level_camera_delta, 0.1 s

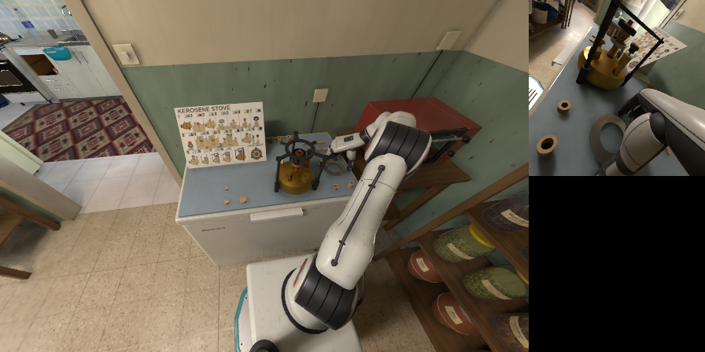R 367 674 635, 0 100 0, -97 0 25, 88, tips 21 -8 177, 21 141 178, 9 62 106, -14 57 94, -30 56 85. Base. Head -8 50. Camera 708, 0 77 64, 100 0 0

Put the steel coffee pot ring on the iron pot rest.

R501505500500500500501t500500500i500500500m500500500r500500500l500500500 B500500500
